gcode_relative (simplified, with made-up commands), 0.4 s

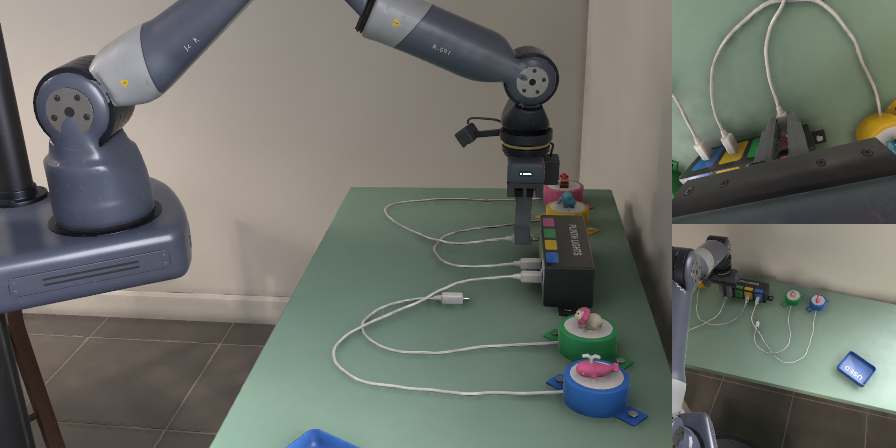R 605 -260 39, -1 1 -100, 53 85 0, 12. Base. Camera 8 -1176 492, 31 88 -37, 93 -35 -6

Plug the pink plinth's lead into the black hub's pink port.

G91 G1 X10.6 Y-7.0 Z0.2 A-0.5 B-0.9 C0.0 S0.0
M100 (base) -0.3 0.1 0.0
